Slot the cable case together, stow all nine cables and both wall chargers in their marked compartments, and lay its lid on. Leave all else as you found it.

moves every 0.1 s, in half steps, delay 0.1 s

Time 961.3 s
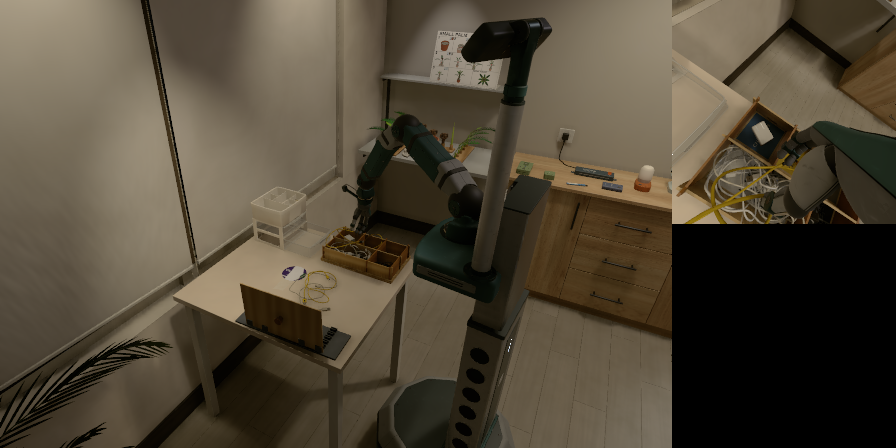C530 R522747673464582455542557571049t515515624i524579626m506579625e561618627

R501504491516440500500
hold
hold
hold
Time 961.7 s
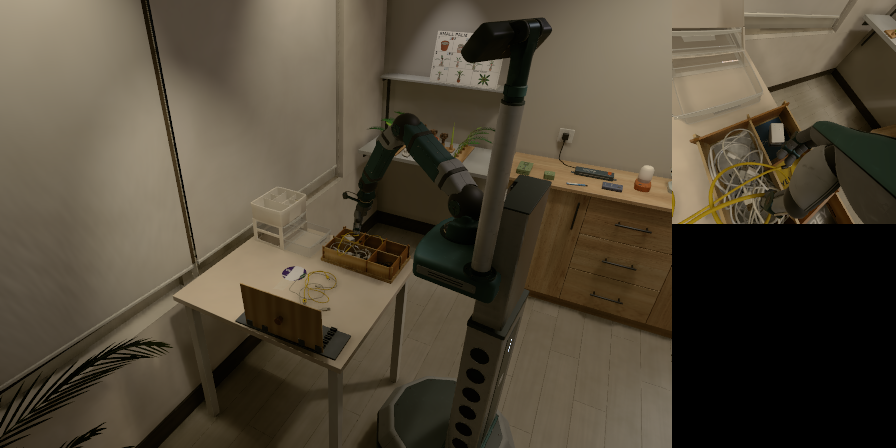C530 R523748671484587453506548587049t515515624i524579626m506579625e561617626

R501500498500500500500
hold
R500500500
hold
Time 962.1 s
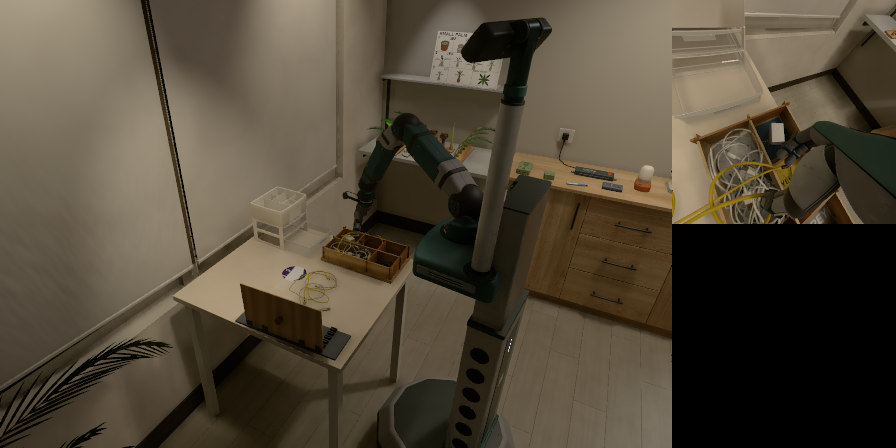C530 R523748671484587453506548587049t515515624i524579626m506579625e561617626

hold
R499498497t500506500i500495500m500495500
R500498496
R499498495t500505500i500495500m500495500
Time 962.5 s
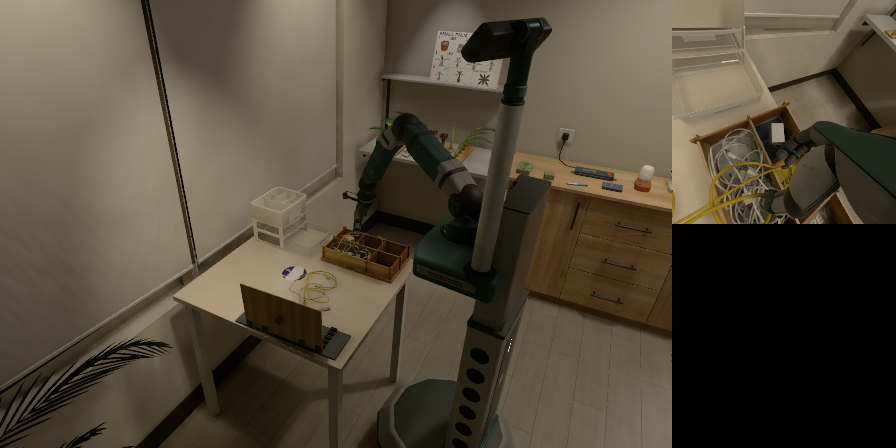C530 R523748671484587453506548587043t515518624i524576626m506576625e561617626

R499498495t500504500i500494500m500495500
R499498495t500503500i500494500m500495500
R500498496500498500500t500503500i500494500m500495500
R500498496t500503500i500494500m500495500
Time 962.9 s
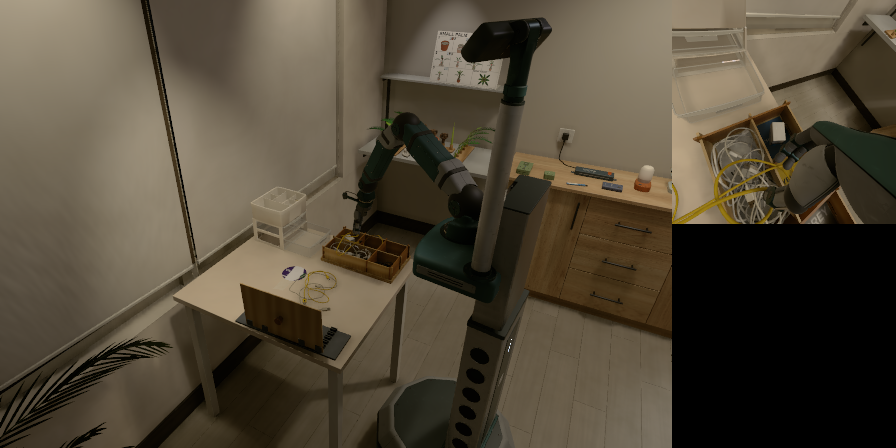C530 R523747670484587453506549587032t515523624i524569626m506570625e561616626

R500498496t500504500i500494500m500495500
R499498495t500504500i500494500m500495500
R499498495t500504500i500494500m500495500
R499498495t500504500i500494500m500495500
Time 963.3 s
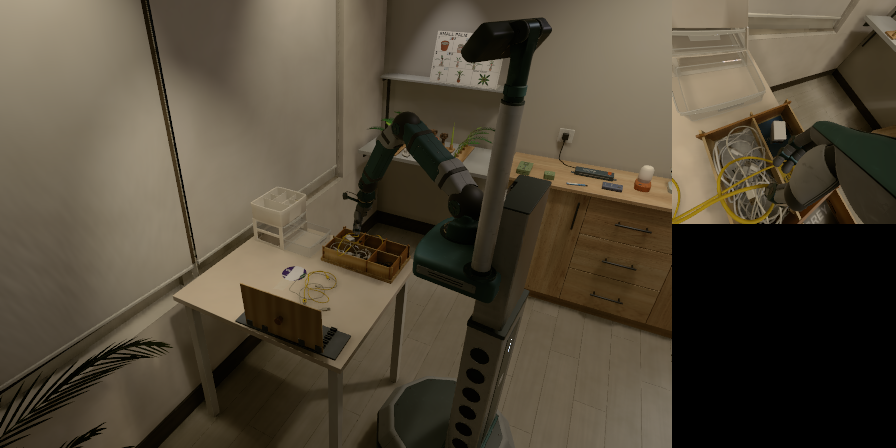C530 R523747669484587453505548587021t515527624i524562626m506564625e561616625

R500498496t500504500i500494500m500495500
R499498497t500504500i500494500m500495500
R499498497500498500500t500504500i500493500m500495500
Rt500504500i500493499m500495500
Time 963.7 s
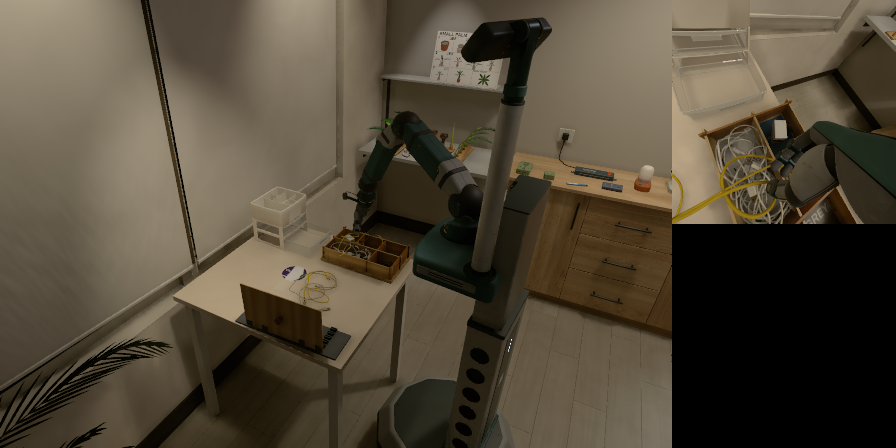C530 R523747668484587453505548587009t516532624i524554626m506557625e561615625

Rt500504500i499493498m500495500
Rt500505500m500495500
Rt499505500m500495500
Rt499505500i500499500m500494500
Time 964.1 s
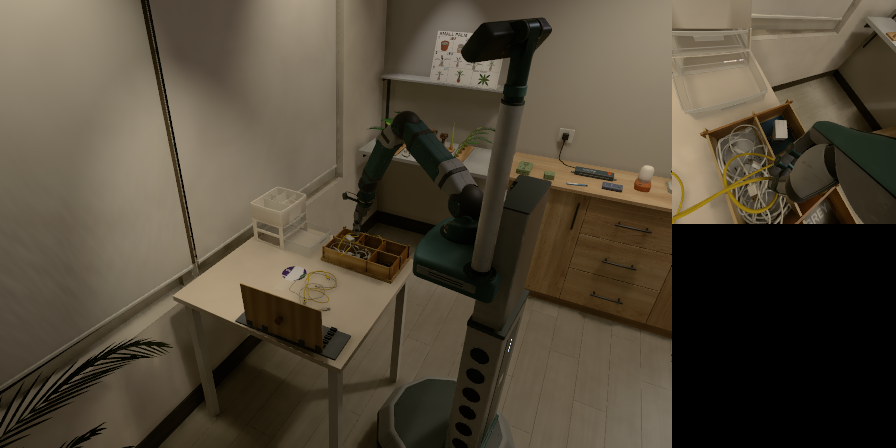C530 R523747668485587453504548587000t516537624i524547625m506551626e560615625

Rt500505500
Rt500506500
Rt500508499
Rt500508499
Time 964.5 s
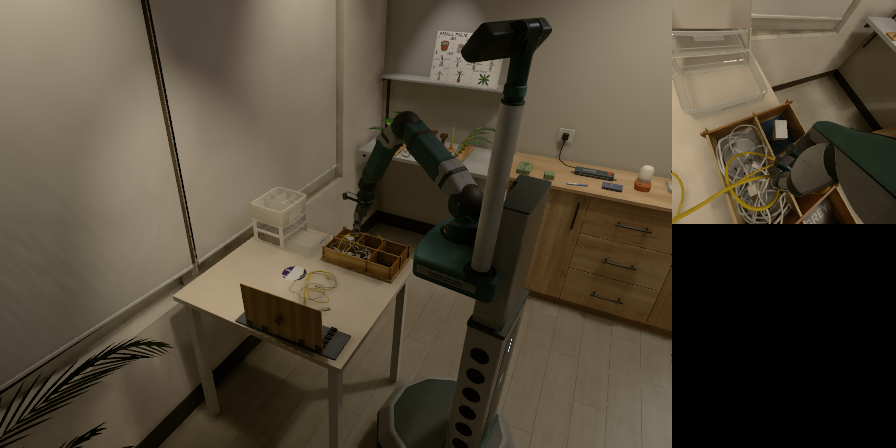C530 R523747668485587453504548587000t515539625i524548625m507548627e560615625

Rt501508498i499496499m499496498
R505490496500506500500t501514494i497493497m499493495
R513474489499514502500t502521491i496490496m498490494
R521460484498520503500
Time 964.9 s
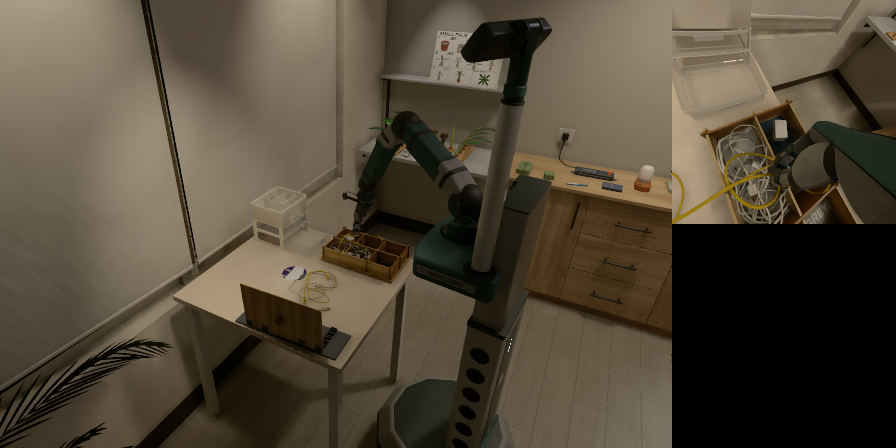C530 R523745667483587453506549587000t515541625i524548625m506547626e561612624

R523456481498522503500m500491495
R523456481496522502500
R522456483496522502500
R522456483498522503500
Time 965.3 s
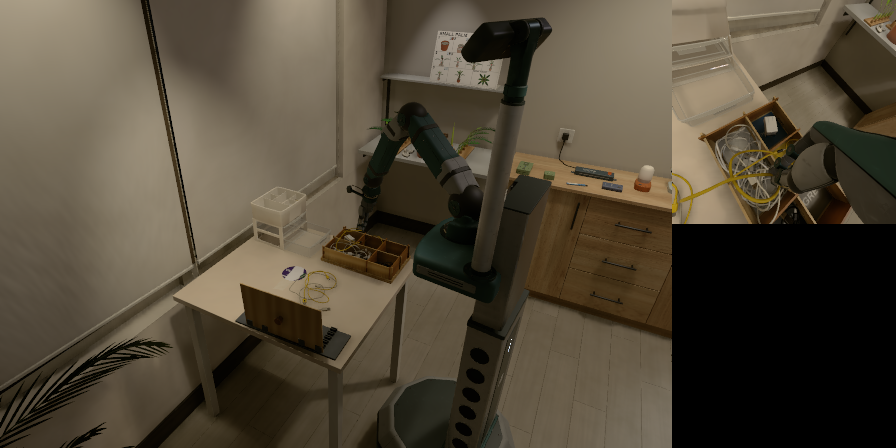C530 R527738664475586455517550585000t515542625i524547625m503545625e565605620

R520456482498522503500
R518460489500506500500
R513464501503476495500
R505472515505444491500
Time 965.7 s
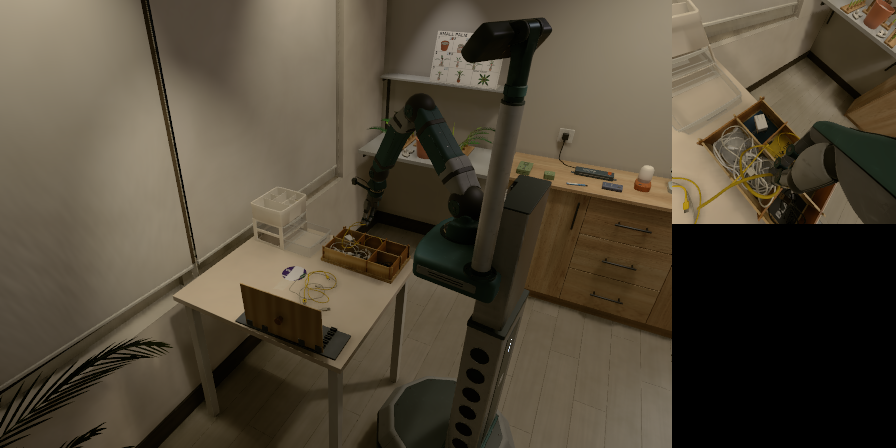C530 R531728661469585458525550583000t515542625i524547625m503545625e570596615

R495482525510420487500
R490492529511408485500
R488496528511404485500
R489498526514404485500
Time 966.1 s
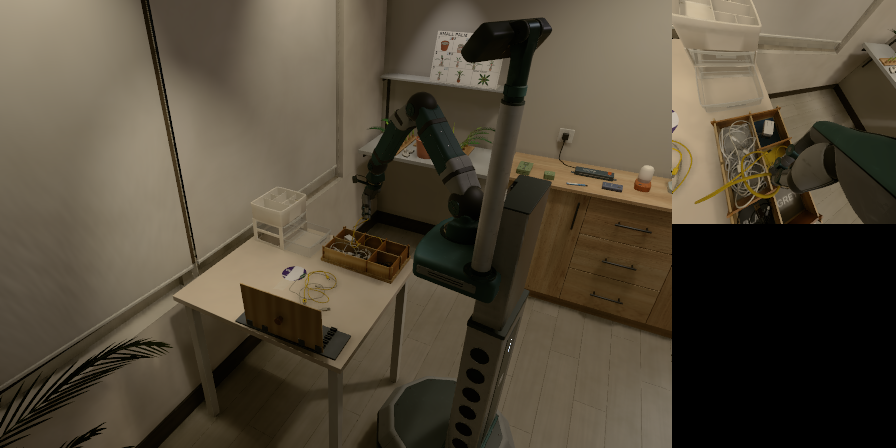C530 R532725665498589454487545588000t515542625i524547625m503545625e570597615

R490498524514404485500
R491498523514402485500
R493498524514404485500
R494498522514404485500
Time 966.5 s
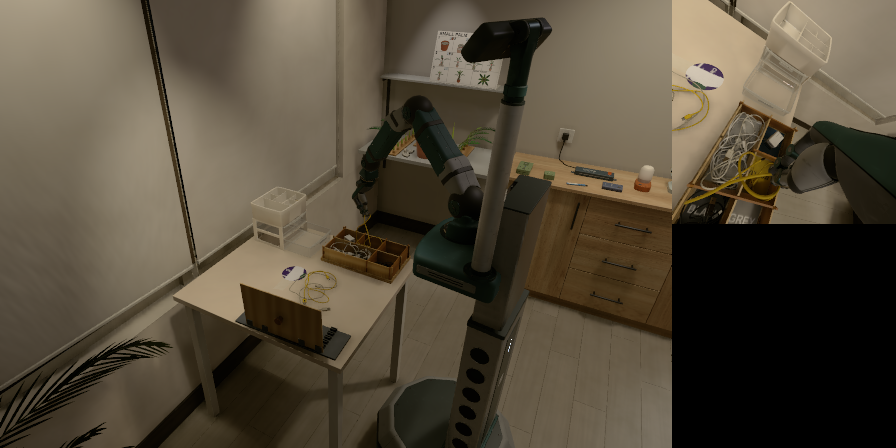C530 R531724671534591474436542565000t515543625i524547625m503545624e567600617

R497498521515404483500
R497498521515404483500
R499498522515406483500
R500498523516404481500
